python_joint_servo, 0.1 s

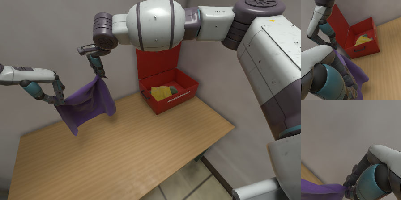R joints 110 26 -97 104 65 -58 56, 681 128 1221, 9 5 -100, 84 54 10, 0, tips 21 50 153, 32 64 155, 6 55 151. L joints 102 81 -85 129 95 -57 2, 505 268 1222, 2 -3 -100, -68 73 -4, 0, tips 21 -49 153, 30 -62 155, 5 -59 154. Torso joints 562. Base. Head -12 45. Camera 116 -17 1545, 69 -15 -71, -21 -98 0
right.servo_j([1.914, 0.446, -1.692, 1.818, 1.133, -1.009, 0.982])
right.gripper.move(0.000)
right.move_thumb(0.021, 0.050, 0.153)
right.move_index(0.032, 0.064, 0.155)
right.move_middle(0.006, 0.055, 0.151)
left.servo_j([1.778, 1.413, -1.476, 2.254, 1.658, -1.003, 0.037])
left.gripper.move(0.000)
left.move_thumb(0.021, -0.049, 0.153)
left.move_index(0.030, -0.062, 0.155)
left.move_middle(0.005, -0.059, 0.154)
torso.move(0.562)
base.move(0.000, 0.000, 0.000)
head.move(-0.211, 0.786)

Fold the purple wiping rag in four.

right.move_thumb(0.025, 0.079, 0.140)
right.move_index(0.028, 0.042, 0.145)
right.move_middle(0.007, 0.051, 0.149)
left.servo_j([1.778, 1.413, -1.475, 2.254, 1.657, -1.004, 0.038])
left.move_thumb(0.025, -0.080, 0.140)
left.move_index(0.028, -0.042, 0.146)
left.move_middle(0.007, -0.051, 0.149)
